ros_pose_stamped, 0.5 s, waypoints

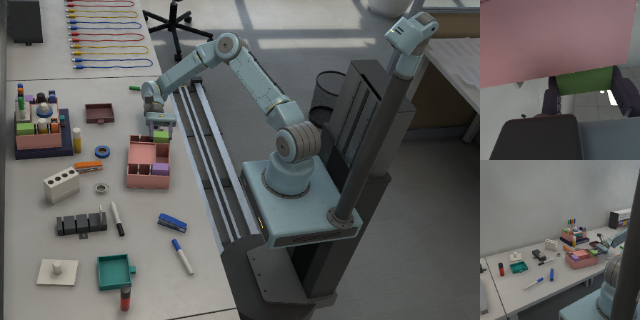R 461 -249 84, 18 96 -21, -98 18 0, 50. Base. Camera 774 1123 1313, -32 -67 -67, -94 28 16
pose: {position: {x: 0.4614, y: -0.2492, z: 0.0840}, orientation: {x: -0.495, y: 0.599, z: 0.404, w: 0.483}}
gripper: {position: 0.0503}
base: {forward: 0.0000, left: 0.0000, turn_left: 0.000}

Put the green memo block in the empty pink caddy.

pose: {position: {x: 0.4614, y: -0.2492, z: 0.0737}, orientation: {x: -0.495, y: 0.600, z: 0.401, w: 0.483}}
gripper: {position: 0.0404}
base: {forward: 0.0000, left: -0.0001, turn_left: 0.000}
